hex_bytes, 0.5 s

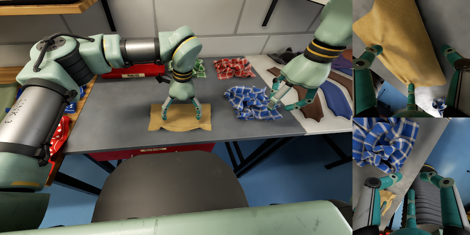R 323 299 295, 0 100 0, 1 0 -100, 44, tips 0 -30 146, 26 15 147, -26 15 147. L 19 391 349, 0 100 0, -2 0 100, 131, tips 0 74 146, 64 -37 146, -64 -37 146. Base. Head -5 51. Camera 1208, 0 78 62, 100 0 0

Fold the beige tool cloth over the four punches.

800800800800800800B0380080080080080080080080080080280289D800800800138800800800800800800800800800800800800800800
